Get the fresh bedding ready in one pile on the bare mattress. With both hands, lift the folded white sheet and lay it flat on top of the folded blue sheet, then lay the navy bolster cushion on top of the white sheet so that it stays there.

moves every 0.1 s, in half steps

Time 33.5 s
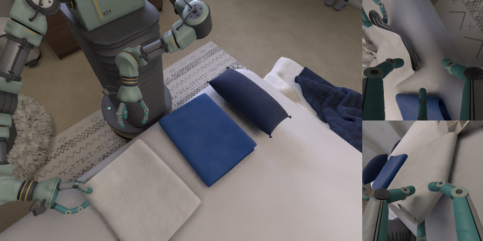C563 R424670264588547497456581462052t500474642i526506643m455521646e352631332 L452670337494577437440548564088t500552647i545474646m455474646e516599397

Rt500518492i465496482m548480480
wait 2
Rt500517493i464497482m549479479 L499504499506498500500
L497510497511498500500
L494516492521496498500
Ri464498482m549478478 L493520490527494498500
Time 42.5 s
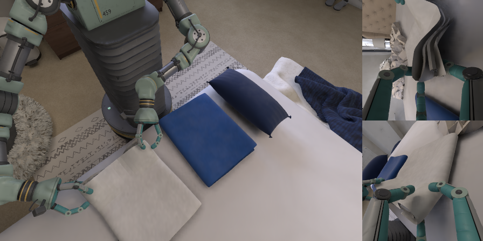C563 R425670264589546497456581462052t500473644i525508644m455520646e353631332 L470671309500544410438571535049t500548646i518486643m478484644e519629409

R530442474496494502500t498510496m552484475 L537442472498504496500e525438485
R541414462494494497500t498510496i466500484m549487479 L547416465496502493500i484521487m524531479e529418481
R546390458491494495500t498509497m550487480 L550394462494502492500e528404477
R546378458490494493500t498508496i467498483m552486478 L551382463491502492500i486521488e528398479
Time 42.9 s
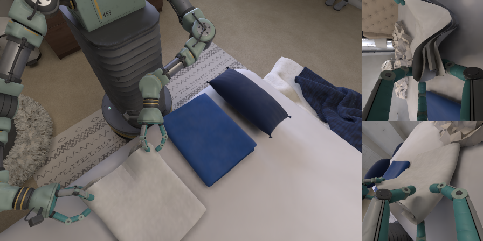C563 R432658257589545498458581459052t500475644i524511644m453521646e357627328 L477659303500544410440572535049t500549646i516486643m477486644e523620407

R546374458489494495500t498508497m553485477 L550376465491502492500e527402487
R541372462488494492500t498508496 L549374469490500490500i487522488m524530479e524402489
R537370469487496490500t498508496 L543372475488500489500e521404492
R531368479487496488500t498509496i467498484 L535370483487500488500m521530480
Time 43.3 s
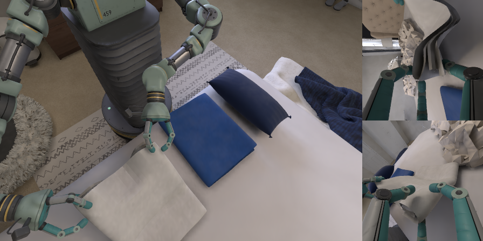C563 R438640251591542497461580454052t500474644i525509644m457524645e364619322 L484641298503540408444576532048t500550646i518487645m480487644e526606405

R525366491485498486500t498510496 L528368491485502486500
R521366501484498485500t498510495i466500484m549481477 L521366498484502485500i486522486m520529481
R520366505485498483500t498509495m547479478 L518366501483502486500e516420507
R519372509485498483500t498509495i465501483m546479479e510468490 L514372505483500486500i487523486m519529481e510422507
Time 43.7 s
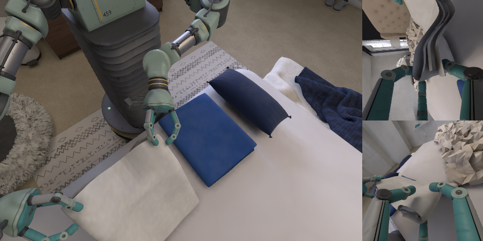C563 R441622249593536494466579449051t500475644i526509644m459527645e364613320 L487623297505534406449582527048t500550646i518487645m479487644e529593406

R519380509487498485500t498509496m545479480 L513378504484500488500e509424508
R517398511488498486500t498509496 L507398504486500489500i489524487m520527482e504436507
R514420511491498489500t498508496 L506420503488502492500
R512446508493498490500t498508497 L501446501490502493500i491524487
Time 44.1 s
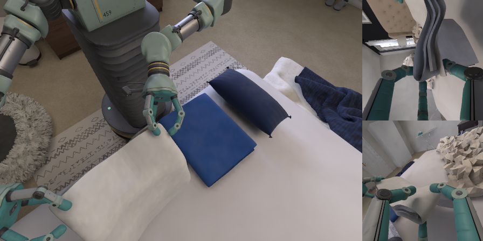C563 R443604250595530493471578444051t500476643i524511644m457526645e365609318 L490606297508528404454586522048t500551646i517488644m478488644e531583407

R509468508t498508497 L499468501
Rt498508496m547479480 Li491525488m520526483
Rt498508496
Rt498508496m546479481
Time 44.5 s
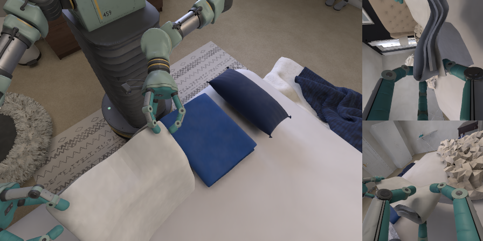C563 R443602249596528492472577443051t500476644i524511644m457526645e365608318 L490603297508526404456587520048t500551646i517488645m479488644e531581407

Rt498508496
Rt498508496
R513500515t498508496 L506500508i492526487
R526500525t498508496i467498484 L520500516
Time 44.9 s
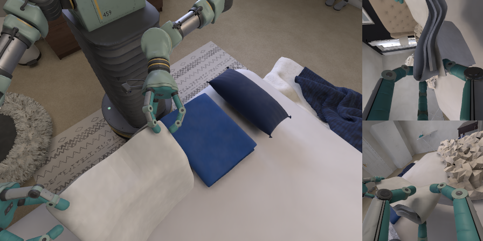C563 R444601250596528492472577443051t500476644i524511644m456525645e365608318 L491603297508526404456587520048t500551646i517488645m479488644e531581407

R552500541t498508496 L546500533497504500500
R578500557497500497500t498508496 L573500548e557502556
R601502574497502497500t498509496 L599500561496506499500e573498580
R617502586t498509496m547479481 L617502572e579494597
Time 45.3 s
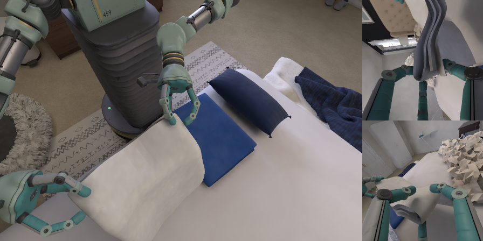C563 R455602257595528491472577443051t500476644i524511644m456525645e365612319 L502603304507526404456587521048t500551646i517488645m479488644e539581415

R626502591498502496500t498509496 L625502577496506499500e579496608
R628500594498502496500t498509496m546480481 L628502580496506499500e574500611
R631500594t498509496 L629502579496506499500e568500617
R630500595497502494500t498509496 L631502580496506499500e560500617
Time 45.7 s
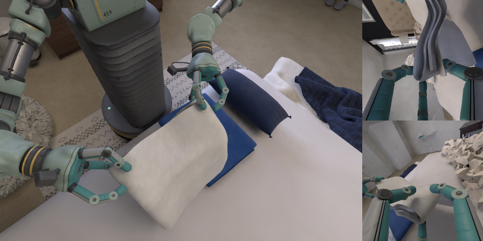C563 R473602269595528489471577443051t500476644i524512644m456525645e370617320 L522603315505525403457588521048t500551646i517488645m479488644e551580432

R631502594496502496500t498509496m547479481 L630504581496506499500e550496613
R631502597496502496500t498509496 L630502581496506499500
R633500595497502497500t498509496 L631500580496506499500
R631500597498502496500t498509496m547480482 L631502580496506499500
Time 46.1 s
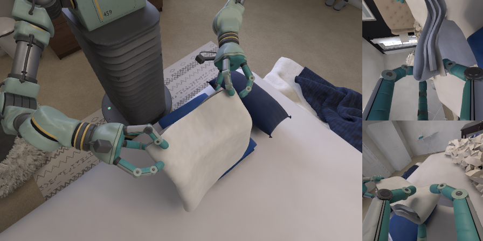C563 R490603281595527487470576443051t500476644i523512644m455524645e380621319 L539604326503525403458588521048t500551646i517488645m479488644e558580450

R633506593498502496500t498509496e610524505 L631508577496506499500
R633518587498502496500t498509496m547481482e616532514 L629520573496506499500
R621542576t498509496 L619542563
R601568562t498509495m547480481 L596568553499506499500
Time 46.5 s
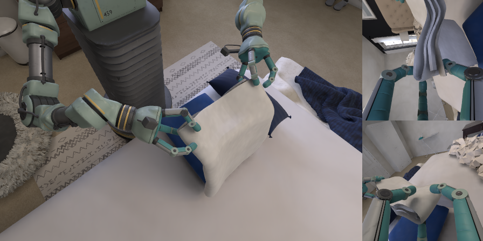C563 R512606294595526485470577443051t500476644i523512644m455524645e395625321 L562607338501524403458588521048t500551646i517488645m479488644e561580464

R557576562501500501500t498509495 L551576554501504501500
R501570578506500506500t498509495m551477476 L492564570504504504500
R454550595510498507500t498510495i467500484 L449546589507502507500
R421528607510498507500t498510495m549477478 L418528604507502510500
